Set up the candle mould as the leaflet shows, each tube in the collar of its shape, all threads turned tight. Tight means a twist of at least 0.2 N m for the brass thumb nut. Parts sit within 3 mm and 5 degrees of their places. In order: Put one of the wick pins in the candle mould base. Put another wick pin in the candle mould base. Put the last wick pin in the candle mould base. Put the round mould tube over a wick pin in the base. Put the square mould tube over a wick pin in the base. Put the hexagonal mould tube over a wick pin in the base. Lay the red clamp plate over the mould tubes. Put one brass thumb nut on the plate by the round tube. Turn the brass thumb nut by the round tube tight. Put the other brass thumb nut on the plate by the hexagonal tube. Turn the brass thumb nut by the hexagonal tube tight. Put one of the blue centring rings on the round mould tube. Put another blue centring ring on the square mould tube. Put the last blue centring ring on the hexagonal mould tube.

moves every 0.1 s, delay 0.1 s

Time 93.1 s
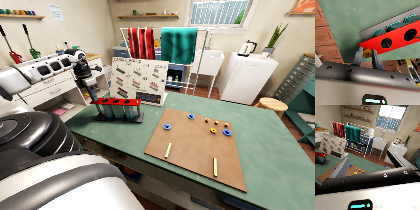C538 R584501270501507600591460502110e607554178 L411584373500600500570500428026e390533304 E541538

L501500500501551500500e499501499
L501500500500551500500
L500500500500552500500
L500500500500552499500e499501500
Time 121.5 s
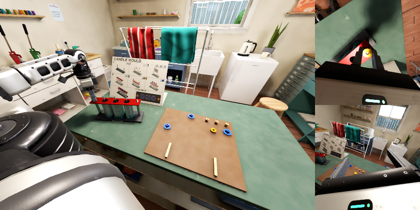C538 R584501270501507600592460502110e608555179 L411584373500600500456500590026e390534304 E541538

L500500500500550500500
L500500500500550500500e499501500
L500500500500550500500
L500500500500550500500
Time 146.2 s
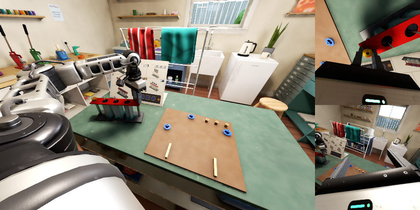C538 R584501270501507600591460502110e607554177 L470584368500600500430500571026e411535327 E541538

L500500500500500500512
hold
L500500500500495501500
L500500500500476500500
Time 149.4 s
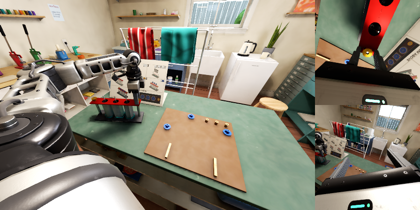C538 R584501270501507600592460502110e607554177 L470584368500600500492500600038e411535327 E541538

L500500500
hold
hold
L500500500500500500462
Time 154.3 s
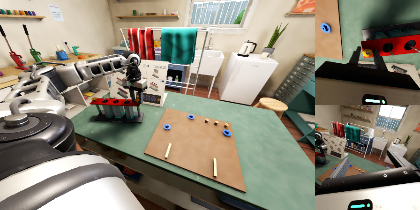C538 R584502270501507600592460502110e607555177 L470585368500600500406500534038e411536327 E541538

L500500500500446500500
L500500500500446500500
L500500500500446500500
L500500500500447500500
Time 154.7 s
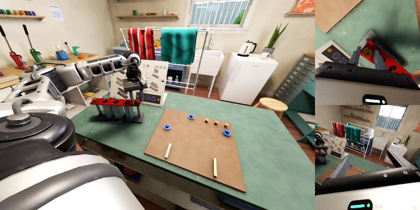C538 R584502270501507600592460502110e607555177 L470585368500600500411500454038e411536327 E541538

L500500500500447500500
L500500500500446500500
L500500500501446500500
L500500500501446500500
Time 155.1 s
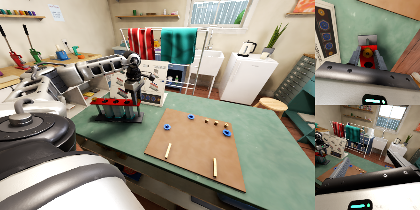C538 R584502270501507600592460502110e607555177 L470585368500600500474500404038e411537328 E541538

L499500500500446500500
L499500500500447500500
L500500500500447500500
L501500500500446500500e499497501
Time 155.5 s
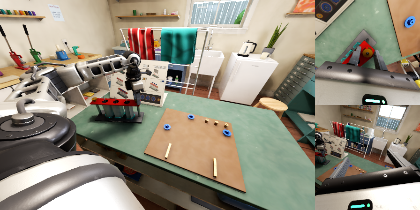C538 R584502270501507600592460502110e607555177 L470585368499600500552500415038e411537327 E541538

L500500500500446500500
L500500500501446500500
L500500500500446500500
L500500500500447500500
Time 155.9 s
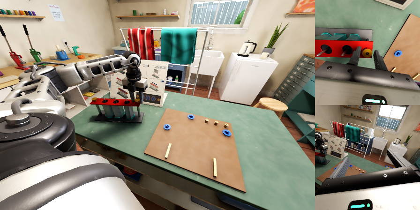C538 R584502270501507600592460502110e607555177 L470585368500600500598500481038e411536327 E541538

L500500500500447500500
L500500500500446500500
L500500500500446500500
L500500500500447500500
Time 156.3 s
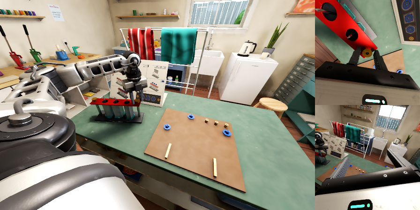C538 R584502270501507600592460502110e607555177 L470585368500600500581500559038e411537327 E541538

L500500500500447500500
L500500500500446500500
L500500500500446500500
L500500500500450500500
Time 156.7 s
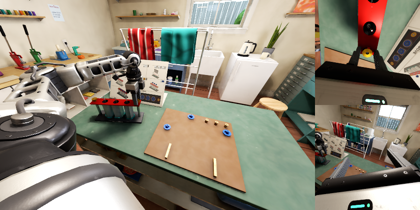C538 R584502270501507600592460502110e607555177 L470585368500600500512500599038e411537327 E541538

L500500500500469500500
hold
hold
L500500500500500500500
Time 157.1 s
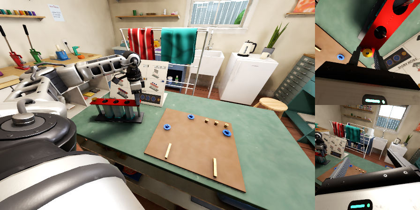C538 R584502270501507600592460502110e607555177 L470585368500600500474500597038e411537327 E541538

hold
hold
L500500500500500500462
hold
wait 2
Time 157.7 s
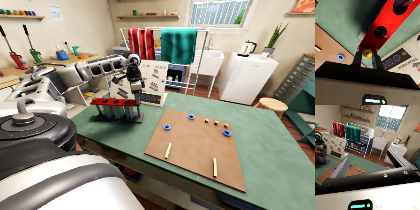C538 R584502270501507600592460502110e607555177 L470585368500600500474500597026e411537327 E541538

L500500500500504500500
L500500500500523501500
L500500500500543501500
L500500500500552500500
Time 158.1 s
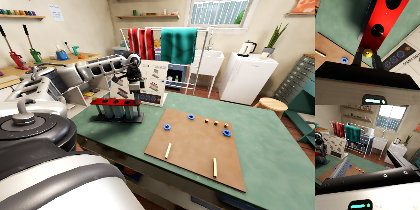C538 R584502270501507600592460502110e607555177 L470585368500600500489500599026e411537327 E541538

L500500500500554500500e499497501
L500500500500554500500
L500500500500553500500
L500500500500553500500
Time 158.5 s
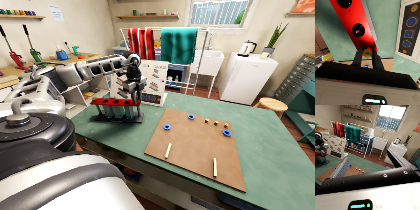C538 R584502270501507600591460502110e607555177 L470585368500600500572500570026e411536327 E541538

L500500500500554500500
L500500500500554500500
L500500500499554500500
L500500500499554500500
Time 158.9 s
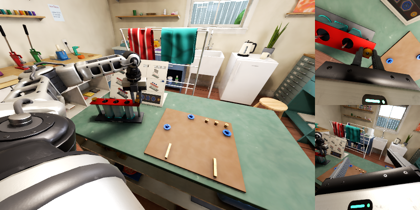C538 R584502270501507600592460502110e607555177 L470585368500600500600500495026e411536327 E541538

L500500501500553500500
L500500501500553500500
L501500500500554500500
L501500500500554500500
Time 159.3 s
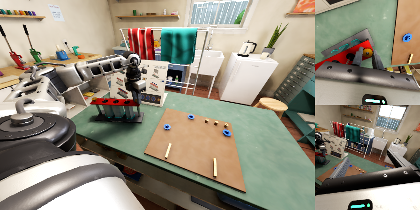C538 R584502270501507600591460502110e607555177 L470585368500600500565500424026e411537327 E541538

L501500500500554500500
L501500500500554500500e499497501
L501500500500554500500
L501500500500554500500
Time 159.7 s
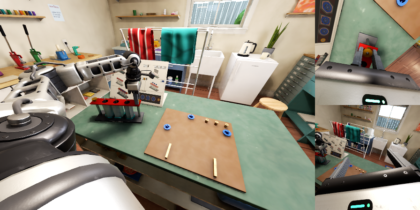C538 R584502270501507600592460502110e607555177 L470585368500600500488500401026e411536327 E541538

L501500500500554500500
L501500500500553500500
L501500500500553500500
L501500500500554500500
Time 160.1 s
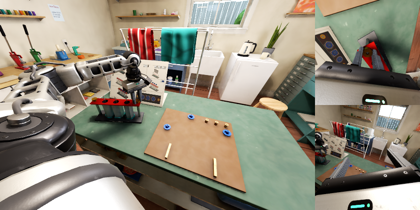C538 R584502270501507600591460502110e607555177 L470585368500600500419500441026e411536327 E541538

L501500500500554500500
L500500500500554500500
L500500500500554501500
L500500500500554501500
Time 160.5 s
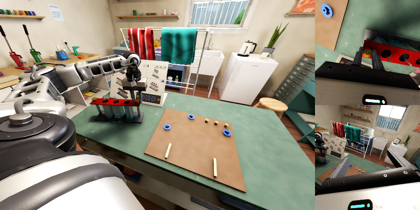C538 R584502270501507600592460502110e607555177 L470585368500600500400500510026e411537327 E541538

L500500500500550500500
L500500500500531500500
hold
hold
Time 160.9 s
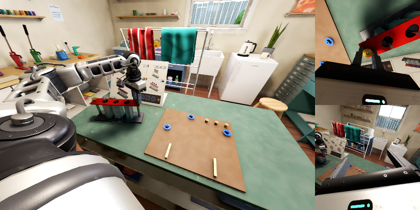C538 R584502270501507600592460502110e607555177 L470585368500600500429500570026e411537327 E541538

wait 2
L500500500500500501512
hold
L500500500500500500500
hold
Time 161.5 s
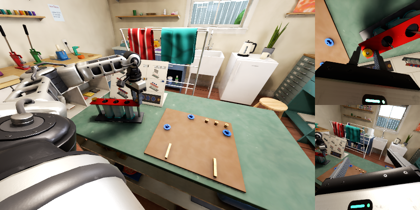C538 R584502270501507600592460502110e607555177 L470585368499600500429500571038e411537327 E541538

L500500500500488500500
L500500500500466500500
L500500500500451500500
L500500500500447500500
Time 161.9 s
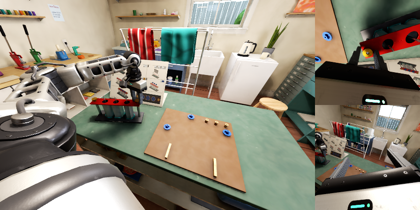C538 R584502270501507600592460502110e607555177 L470585368500600500414500552038e411537327 E541538

L500500500500446500500e498496501
L500500500500446500500
L500500500501446500500
L500501499500446500500
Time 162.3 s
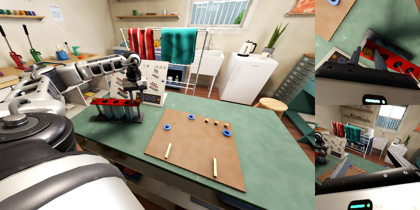C538 R584502270501507600592460502110e607555177 L470585368500600500404500472038e411536327 E541538

L500500500500447500500
L500499500500447500500
L500500500501446500500
L499500500501446500500
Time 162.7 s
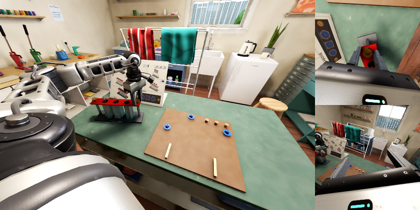C538 R584502270501507600592460502110e607555177 L470585368499600500454500411038e411536328 E541538

L500500500500446500500
L500500500500446500500
L500500500500447500500
L500500500501447500500
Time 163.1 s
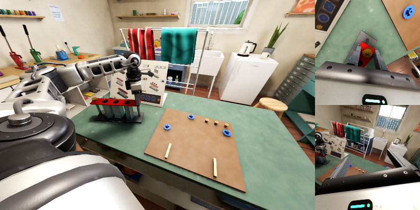C538 R584502270501507600592460502110e607555177 L470585368499600500535500406038e411537328 E541538

L500500500501446500500
L500500500500446500500
L500500500500447500500
L500500500500447500500
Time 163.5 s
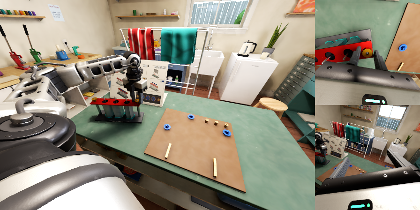C538 R584502270501507600592460502110e607555177 L470585368499600500592501462038e411537327 E541538

L500500500501446500500
L500500500501446500500
L500500500500446500500e498496501
L500500500500446500500
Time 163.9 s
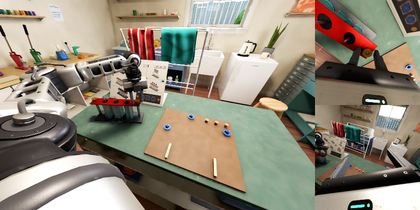C538 R584502270501507600592460502110e607555177 L470585368499600500591500541038e411537327 E541538

L500499500500446500500
L500501499500447500500
L500500500500447500500
L500500500500446500500
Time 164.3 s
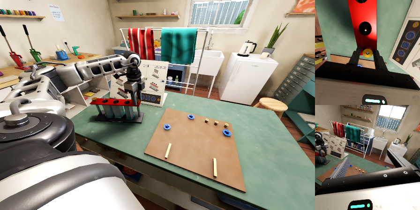C538 R584502270501507600592460502110e607555177 L470585368499600500531500595038e411536327 E541538

L500500500500458500500
L500500500500481500500
hold
L500500500500500500500
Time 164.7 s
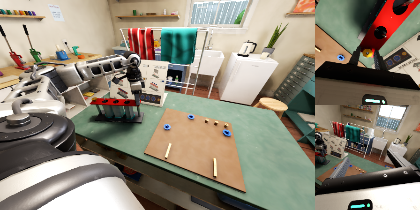C538 R584502270501507600592460502110e607555177 L470585368499600500474500597038e411536327 E541538

hold
L500500500500500500462
hold
hold
hold
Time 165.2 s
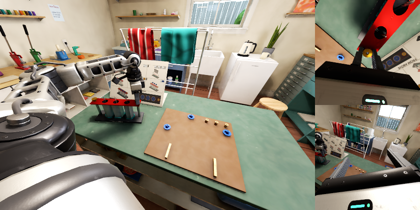C538 R584502270501507600592460502110e607555177 L470585368499600500474500597026e411536327 E541538

L500500500500512500500
L500500500500534500500
L500500500500549500500
L500500500500553500500
